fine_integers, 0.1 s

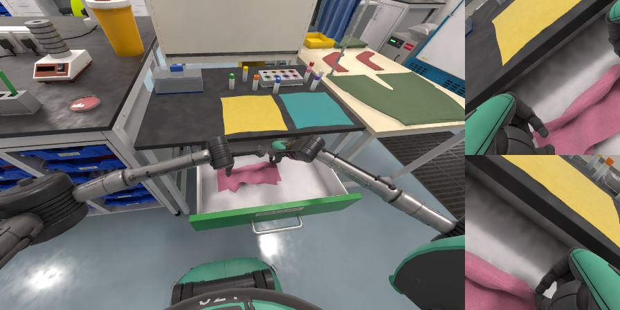R 507 -240 729, -1 8 -100, 100 4 -1, 0, tips 12 43 123, 16 56 125, 6 45 63, -10 43 56, -22 42 51. L 460 -48 764, -13 -5 -99, -99 3 13, 2, tips 15 -35 125, 15 -61 125, 7 -44 74, -10 -40 66, -22 -39 59. Base. Head -8 42. Camera 154 -12 1249, 61 -10 -78, -14 -99 2
50739,-24007,72854,-21272,-22167,-796,0,1176,4309,12254,1605,5640,12500,641,4453,6284,-1011,4265,5568,-2184,4174,5079,46031,-4843,76410,20967,-21641,-782,240,1491,-3482,12471,1548,-6092,12537,652,-4351,7415,-1000,-3993,6617,-2166,-3882,5930,0,0,0,-1379,7330

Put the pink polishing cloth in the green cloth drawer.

50736,-24007,72864,-21272,-22168,-800,0,1692,5364,11895,1828,4283,11979,637,4462,6287,-1062,4220,5570,-2142,4174,5081,43585,-5379,76581,21027,-21449,-1534,54,1591,-3982,12371,1648,-5692,12437,641,-4388,7336,-1008,-4002,6563,-2145,-3877,5923,-8,0,0,-1378,7333
